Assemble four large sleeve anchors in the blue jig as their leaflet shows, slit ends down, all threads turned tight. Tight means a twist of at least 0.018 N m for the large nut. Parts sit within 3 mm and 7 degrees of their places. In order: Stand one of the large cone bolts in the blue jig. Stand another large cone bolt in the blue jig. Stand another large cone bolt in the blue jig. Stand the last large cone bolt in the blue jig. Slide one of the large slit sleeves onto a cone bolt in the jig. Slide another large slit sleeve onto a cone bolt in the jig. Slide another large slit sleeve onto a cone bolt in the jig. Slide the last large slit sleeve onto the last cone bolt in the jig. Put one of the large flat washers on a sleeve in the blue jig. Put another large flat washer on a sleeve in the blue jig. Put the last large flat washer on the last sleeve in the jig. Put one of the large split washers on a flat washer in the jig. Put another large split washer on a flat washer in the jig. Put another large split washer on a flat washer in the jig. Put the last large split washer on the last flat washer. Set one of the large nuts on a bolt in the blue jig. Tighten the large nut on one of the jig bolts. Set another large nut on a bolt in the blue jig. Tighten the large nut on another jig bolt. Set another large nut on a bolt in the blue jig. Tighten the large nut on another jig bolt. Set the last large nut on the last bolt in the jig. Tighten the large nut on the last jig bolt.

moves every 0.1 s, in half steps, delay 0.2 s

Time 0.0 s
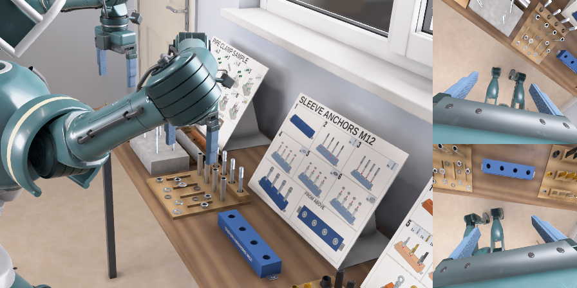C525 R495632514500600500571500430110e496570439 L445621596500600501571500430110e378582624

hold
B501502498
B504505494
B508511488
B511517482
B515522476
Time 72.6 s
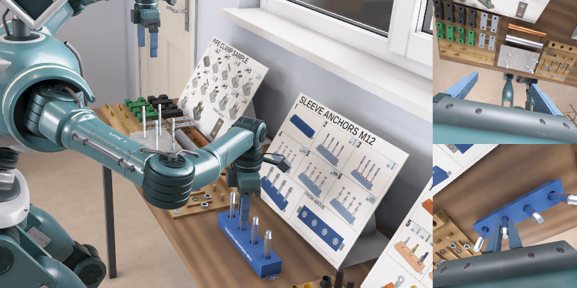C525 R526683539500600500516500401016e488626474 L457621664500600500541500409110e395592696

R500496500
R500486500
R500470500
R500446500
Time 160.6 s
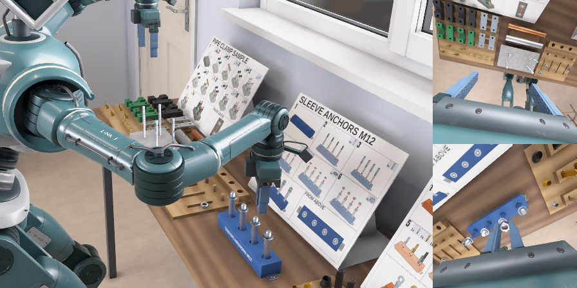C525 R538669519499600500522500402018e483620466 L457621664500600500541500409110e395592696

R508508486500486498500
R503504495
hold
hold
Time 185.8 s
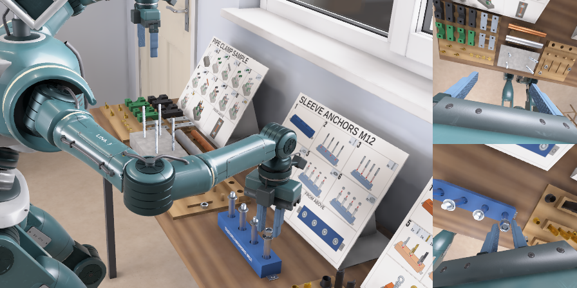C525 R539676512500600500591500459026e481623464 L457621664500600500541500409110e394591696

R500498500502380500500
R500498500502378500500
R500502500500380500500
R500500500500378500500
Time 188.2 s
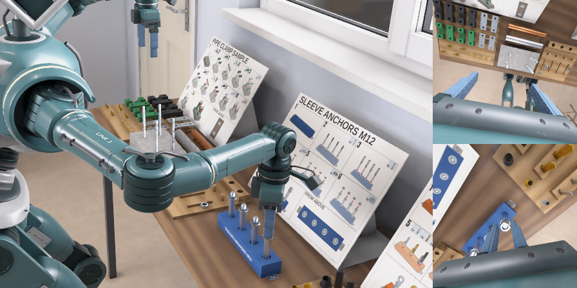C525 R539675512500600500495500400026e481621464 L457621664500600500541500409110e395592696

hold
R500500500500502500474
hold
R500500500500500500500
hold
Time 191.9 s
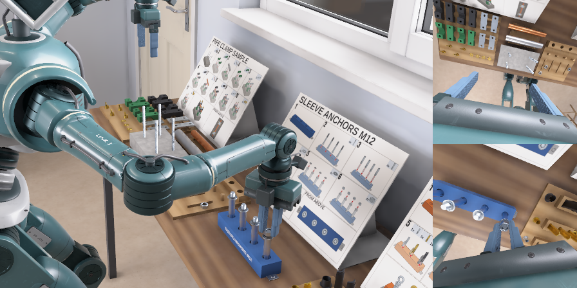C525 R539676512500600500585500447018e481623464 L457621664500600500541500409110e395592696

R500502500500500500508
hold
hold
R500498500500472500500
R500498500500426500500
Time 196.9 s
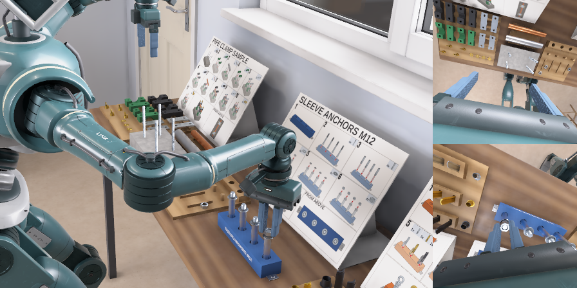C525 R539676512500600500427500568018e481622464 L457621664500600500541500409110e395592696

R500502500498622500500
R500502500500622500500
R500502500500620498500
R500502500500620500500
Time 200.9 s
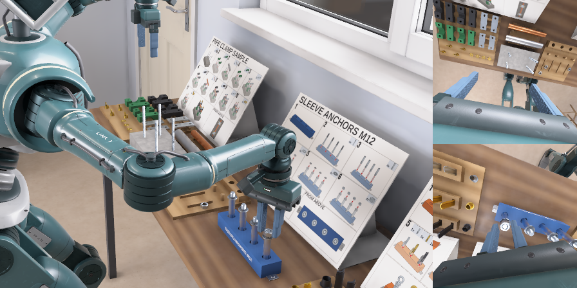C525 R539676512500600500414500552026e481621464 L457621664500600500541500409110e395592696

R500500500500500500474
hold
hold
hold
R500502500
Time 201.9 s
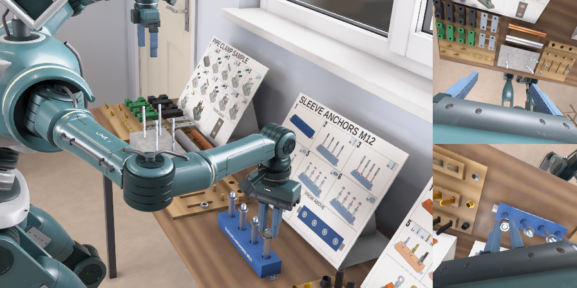C525 R539676512501600500417501556018e481621464 L457621664501600500541500409110e395592696

R500512498500610500500
R500512500500610500500
R500512500500610500500
R500512500500610502500
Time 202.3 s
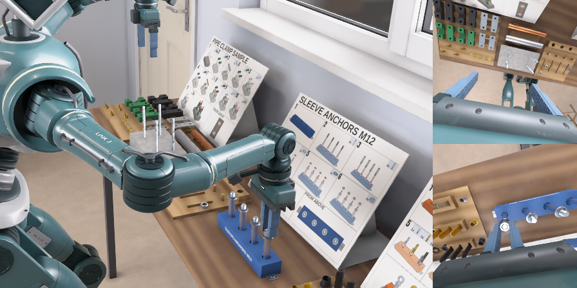C525 R539676512501600500476500597018e481622464 L457621664501600500541500409110e395592696

R500512500500610502500
R498512500498610500500
R498512500498612500500
R500514500500612502500
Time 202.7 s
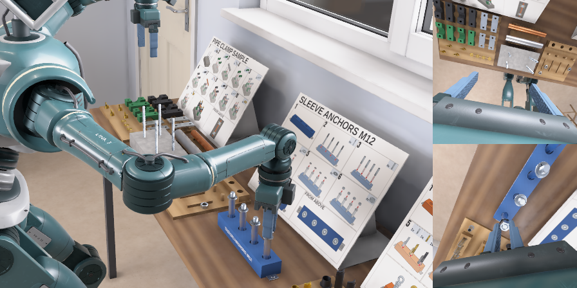C525 R539676512500600500551500586018e481622464 L457621664501600500541500409110e395592696

R500514500500610502500
R498514500498610500500e500498500
R498514500498610500500
R500514500500612502500
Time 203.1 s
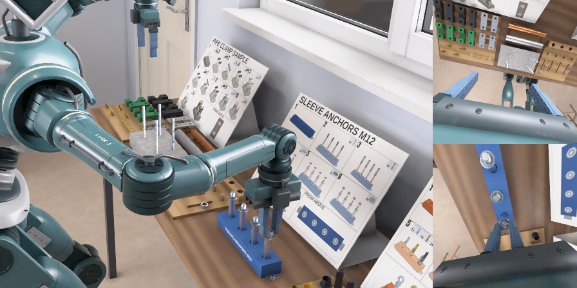C525 R539676512500600500597499525018e481623464 L457621664501600500541500409110e395592696

R500514500500604502500
R500514500498568502500
hold
R498514500500506500500
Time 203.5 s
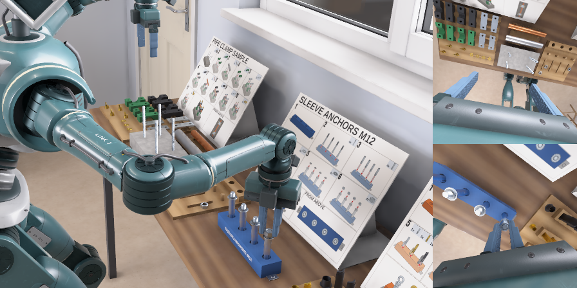C525 R539676512501600500589500453018e481623464 L457621664501600500541500409110e394592696

hold
hold
R500514500500500502510
R500514500500500502509
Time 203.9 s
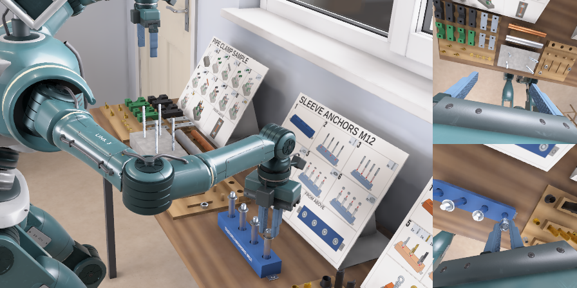C525 R539676512501600500586499449018e480623464 L457621664501600500541500409110e395592696

R500510500
hold
R500496500
R500484500
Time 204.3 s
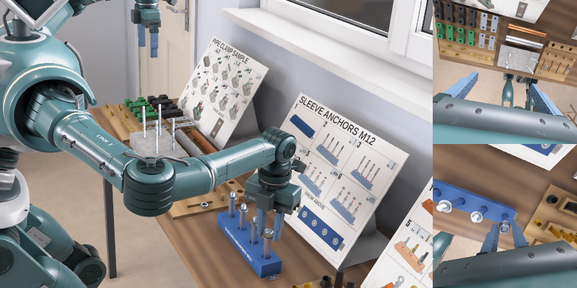C525 R539678512500600500586500449027e481623464 L457621664500600500541500409110e395592696

R500468500500498500500
R497452505500488500500
R492446514500472500500
R482456532500440502500
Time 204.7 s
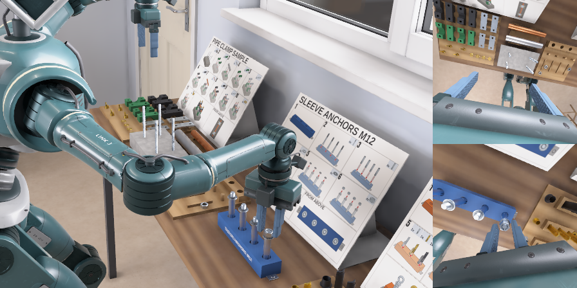C525 R539673512500600500586500450027e481622464 L457621664500600500541500409110e395591696

R473472550500412502500
R467486561500396500500
R463494564500394500500
R463500564500394500500e515502517
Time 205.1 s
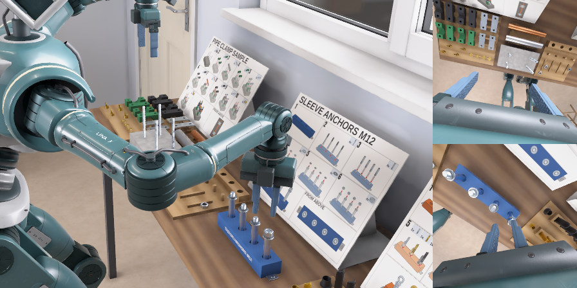C525 R535665520500600500600500496027e483621466 L457621664500600500541500409110e395592696

R465502563502394502500e518500521
R465504563502394502500e519502523
R463506564500394502500
R463508564500394500500
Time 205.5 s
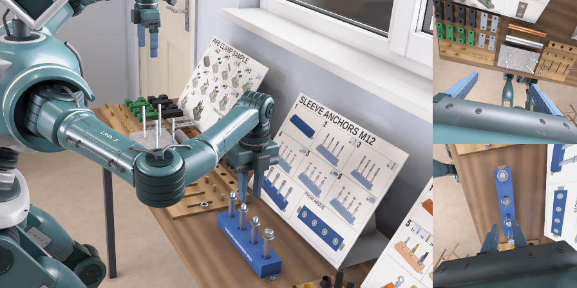C525 R527665533500600500575500566027e486622471 L457621664500600500541500409110e395592696

R465510562502394500500
R465514562502394502500
R465518562500394502500
R465520562500394500500
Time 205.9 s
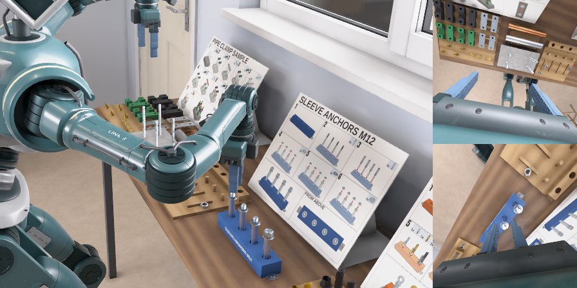C525 R519667545500600500508500600027e491624477 L457621664500600500541500409110e395592696

R466524559502396500500
R468528557502396502500
R468534555500394502500e518508541
R469538553500394500500
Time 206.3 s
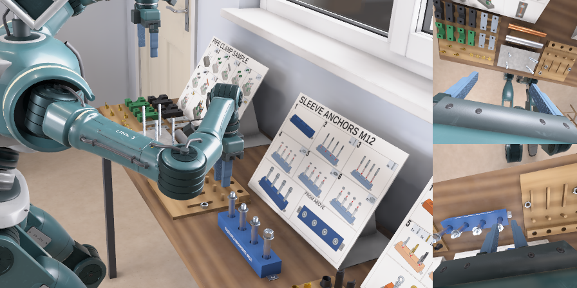C525 R511671558500600500437500577027e495627486 L457621664500600500541500409110e395592696

R472544548502394500500
R477554539502394502500
R483558530500398502500
R489552518500416500500
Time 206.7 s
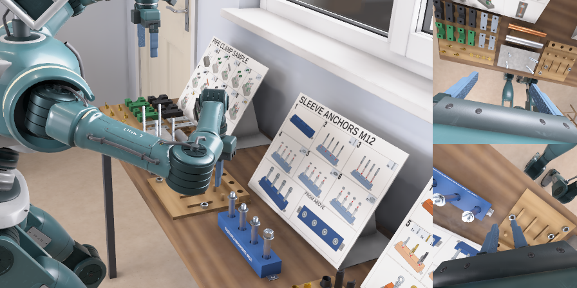C525 R505680569500600500401500511027e497630494 L457621664500600500541500409110e395592696

R496538509500440500500
R498520502500468500500
R500508500
hold
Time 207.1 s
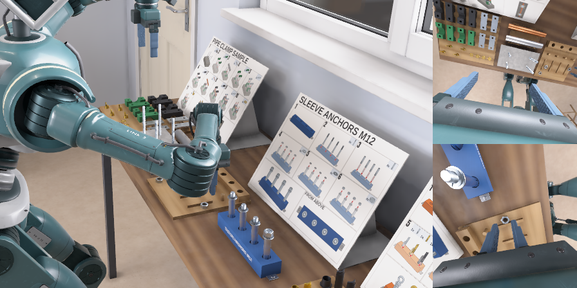C525 R503689572500600499409500458027e498633497 L457621664500600500541500409110e395592696

hold
hold
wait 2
R500514498
R499528496
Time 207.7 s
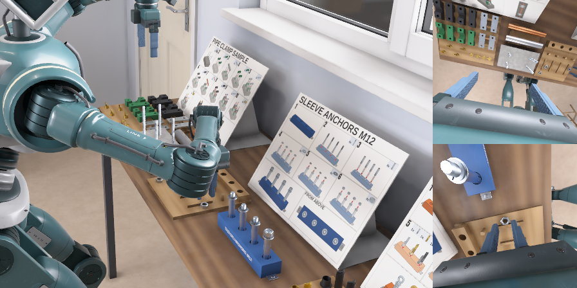C525 R503690572500600500410500457027e497633497 L457621664500600500541500409110e395592696

R499534496
R502530498
R500518500
R500506500
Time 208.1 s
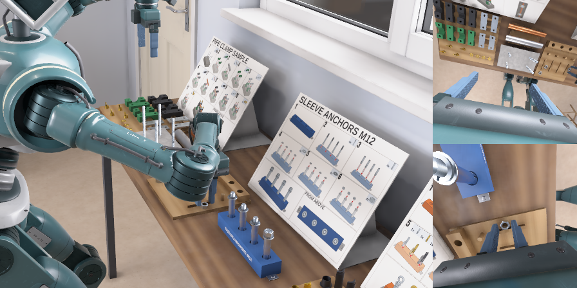C525 R503696571500600500410500457027e497635496 L457621664500600500541500409110e395592696

hold
hold
R500500500500498500473
hold
hold
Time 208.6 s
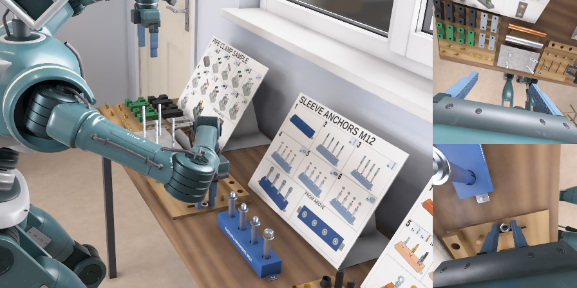C525 R503696571500600500410500457023e497636496 L457621664500600500541500409110e395592696

hold
R500492500
R500480500
R502458498502486502500
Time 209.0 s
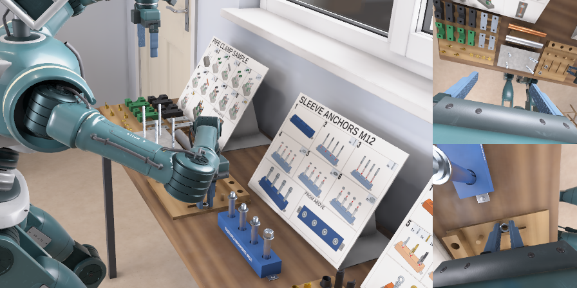C525 R503696571500600500410500456018e497635496 L457621664500600500541500409110e395592696

R505432493500460502500
R516414479500438502500
R528410462500428500500
R540422442500424502500
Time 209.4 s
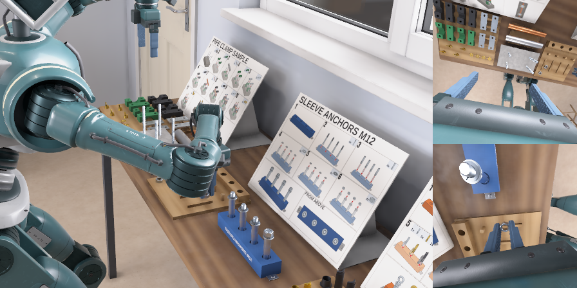C525 R504683569500600500424500435018e498629494 L457621664500600500541500409110e395592696

R548438428500422502500
R556456418500422502500
R559472414500422500500
R562484409500422500500
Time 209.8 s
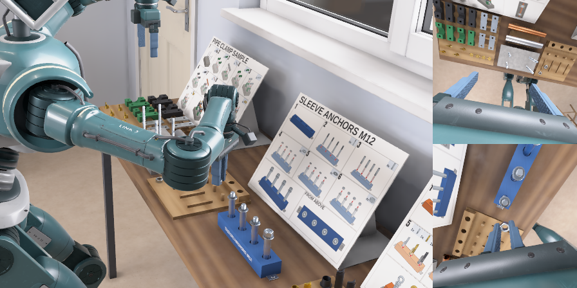C525 R514670555500600500469500405018e494621483 L457621664500600500541500409110e395592696

R562494409502422500500
R561504411500424500500
R556512418500428500500
R545514435500440500500
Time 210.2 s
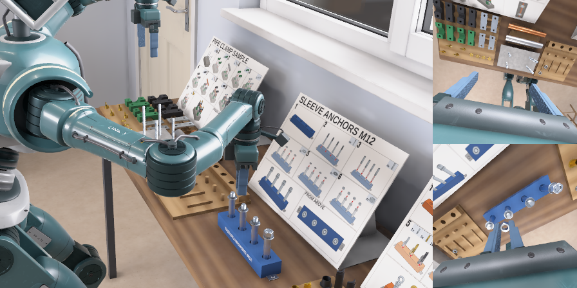C525 R528668537500600500524501403018e488619472 L457621664500600500541500409110e395592696

R528514456500460498500
R514510477500478498500
R506506491
R502502498500496500500
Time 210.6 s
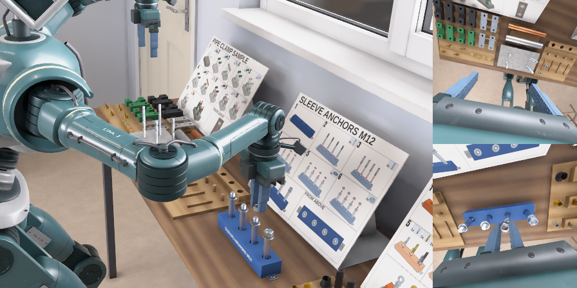C525 R534671527500600500553500415018e486619469 L457621664500600500541500409110e395592696

hold
hold
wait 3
R493504495
R488510492
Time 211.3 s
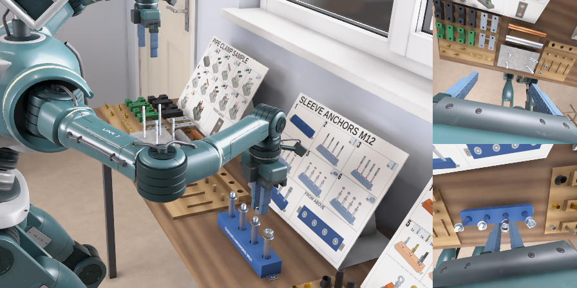C525 R535671527500600500554500416018e486619469 L457621664500600500541500409110e395592696

R490512492
R495510497
R500508500e502494502
R500506500
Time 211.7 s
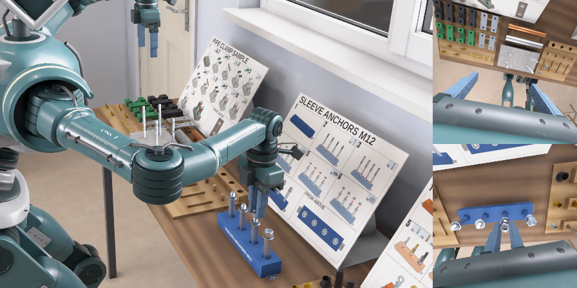C525 R533673526500600500554500416018e484620467 L457621664500600500541500409110e395592696

hold
hold
hold
R500500500498548500500
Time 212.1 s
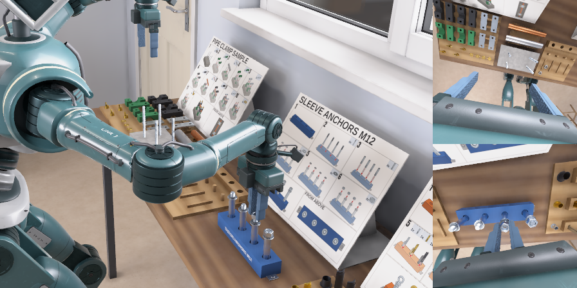C525 R533674526500600500554500416018e484619467 L457621664500600500541500409110e395592696

R500500500498598500500
R500500500498620500500
R500500498500620500500
R500500498500620500500
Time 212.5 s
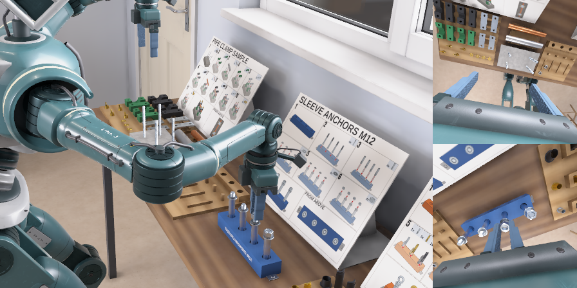C525 R533674526500600500502500400018e484619468 L457621664500600500541500409110e395592696

R498500500500620500500
R498500500500622500500
R498500500500622500500e500498500
R500500500500622500500
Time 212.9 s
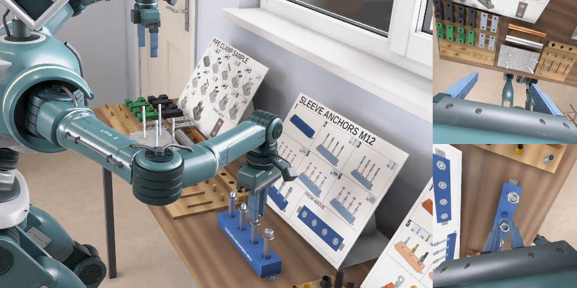C525 R533674525500600500425500434018e484620467 L457621664500600500541500409110e395592696

R500500500498622500500
R498500500498620500500
R498500500498620498500
R500500500500622498500
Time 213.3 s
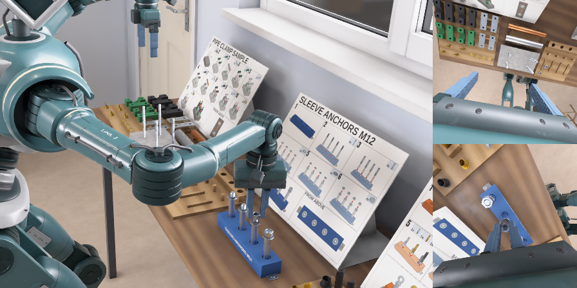C525 R533674525500600500401500514018e484620467 L457621664500600500541500409110e395592696

R500500500500622500500e502496502
R500500500498622500500
R500500500498622500500
R500502502498622500500
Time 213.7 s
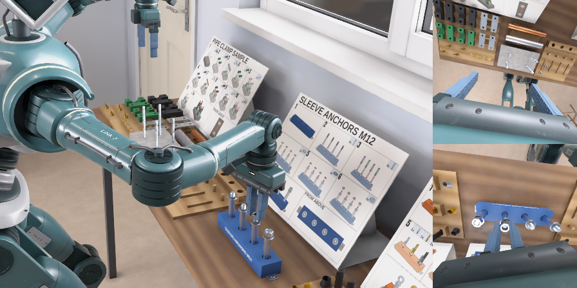C525 R533674525500600500448500585018e484620467 L457621664500600500541500409110e395592696

R500502502500622498500
R500502500498620498500
R500502500500620500500
R500502500500620500500
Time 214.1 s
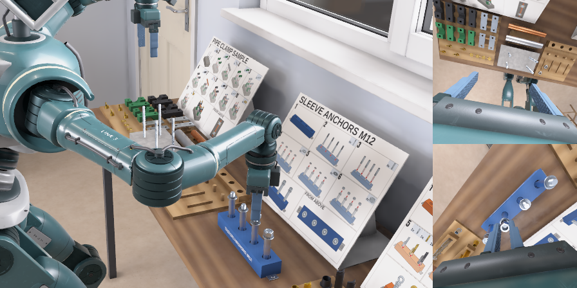C525 R533674526500600500532500595018e484621468 L457621664500600500541500409110e395592696

R500502500498622500500e500498500
R502502500498622500500
R502502500498622500500
R500502500500622500500
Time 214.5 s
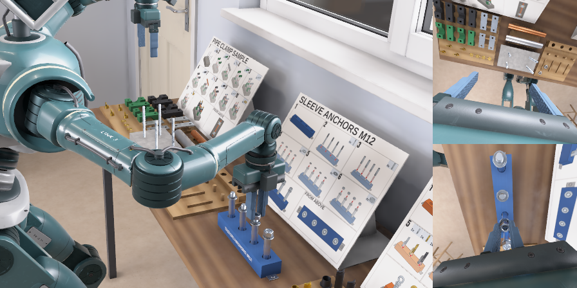C525 R533674526500600500593500537018e484621468 L457621664500600500541500409110e395592696

R500500500500614500500
R500500500500574500500
hold
hold
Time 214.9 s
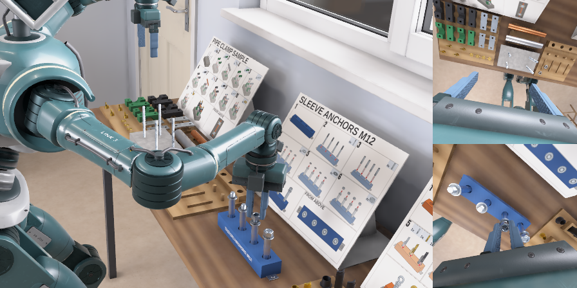C525 R533674526500600500593500464018e484622468 L457621664500600500541500409110e395592696

hold
R500500500500502500510
R500500500500502500508
hold
hold
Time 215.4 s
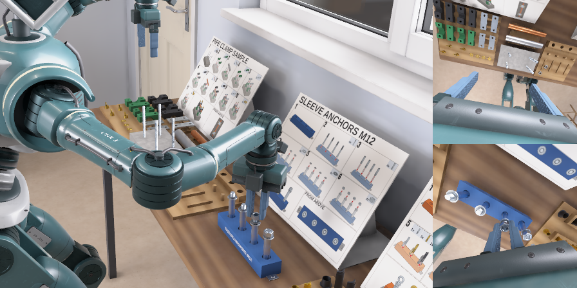C525 R533674526500600500592500462023e484622468 L457621664500600500541500409110e395592696

R500500500500472500500
R500500498500426502500
R500500498500392502500e500492498
R500500500500382500500
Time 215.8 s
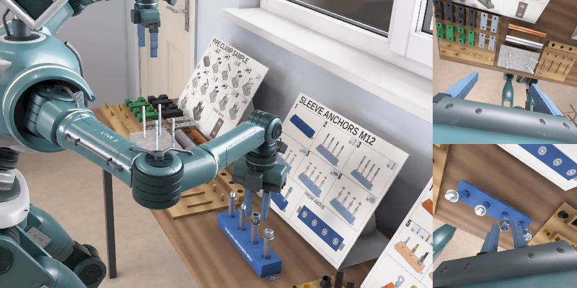C525 R533674526500600500597500475026e484622468 L457621664500600500541500409110e395592696

R500500500502378500500
R500500500502378500500
R500500500500378500500
R500500500500378500500
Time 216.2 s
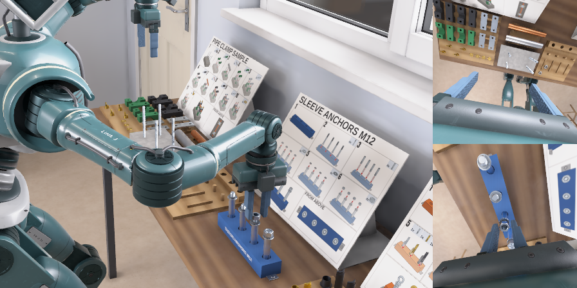C525 R533674526500600500583500556026e484621467 L457621664500600500541500409110e395592696

R500500500500380500500
R500500500502380500500
R500500500502378500500e500490498
R500500500500378500500
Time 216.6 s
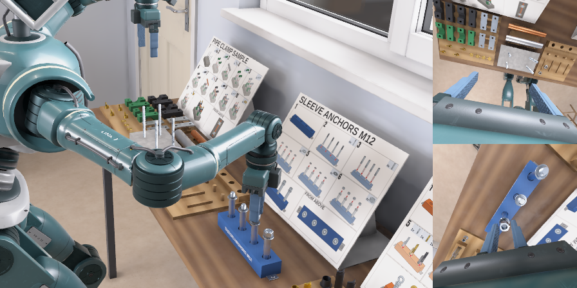C525 R533674526500600500511500599026e484621468 L457621664500600500541500409110e395592696

R500498500500380500500
R500500500500378502500
R500500500500378502500
R500500500502378500500
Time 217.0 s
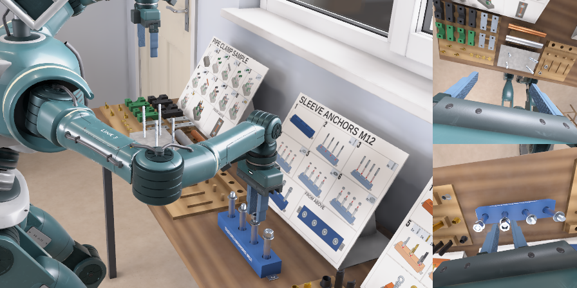C525 R533674526500600500430500572026e484620468 L457621664500600500541500409110e395592696

R500500500502380500500
R500500498500380500500
R500500500500380500500
R500500500500378502500
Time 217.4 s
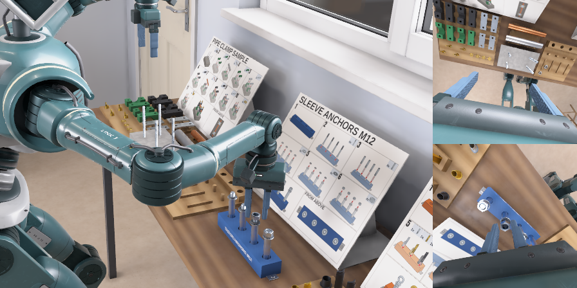C525 R533674525500600500400500493026e484620467 L457621664500600500541500409110e395592696

R500500500500378502500e502492502
R500500500502378500500
R500498500502380500500
R500500500500380500500
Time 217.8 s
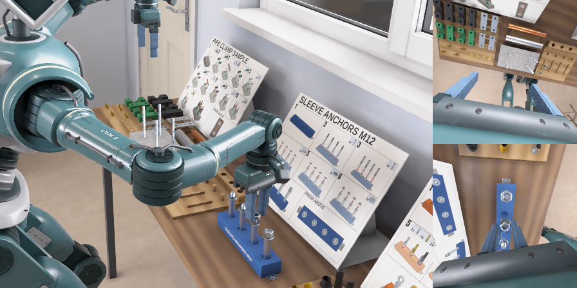C525 R533674526500600500442500419026e484619467 L457621664500600500541500409110e395592696

R500500502500404500500
R500500500500450500500
hold
hold
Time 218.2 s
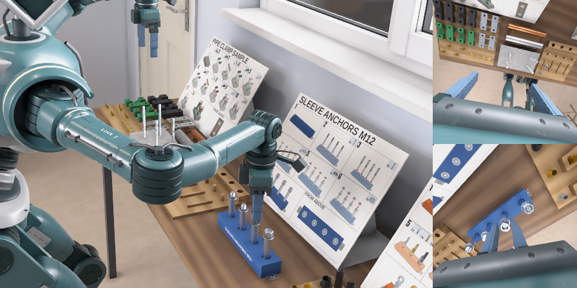C525 R533674526500600500512500401026e484619467 L457621664500600500541500409110e395592696

hold
R500500500500500500474
hold
hold
